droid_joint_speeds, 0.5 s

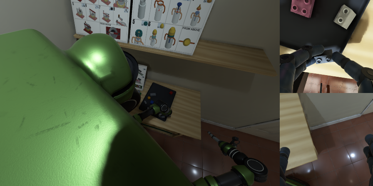R joints 12 6 98 49 -97 45, 597 -201 1054, 62 19 -76, 43 -89 13, 126, tips 0 -75 146, 12 74 147, -12 74 147. L joints -1 -16 103 31 -59 128, 409 168 908, 0 0 -100, 73 -69 0, 19, tips 0 18 144, 12 -12 144, -12 -24 147. Torso joints 815. Base. Head 58 59. Camera 68 57 1805, 27 44 -86, 85 -53 0

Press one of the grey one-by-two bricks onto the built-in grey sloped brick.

[0.00, 0.00, 0.00, 0.00, 0.00, 0.00, 0.00, 0.000, 0.000, 0.000, 0.000, 0.000, 0.000, 0.000, 0.000, 0.000, 0.15, 0.00, 0.08, 0.01, -0.56, -0.82, 0.97, 0.000, 0.002, 0.000, 0.000, 0.000, 0.000, 0.000, 0.000, 0.000, 0.000, 0.000, 0.000, 0.000, 0.00, 0.00]
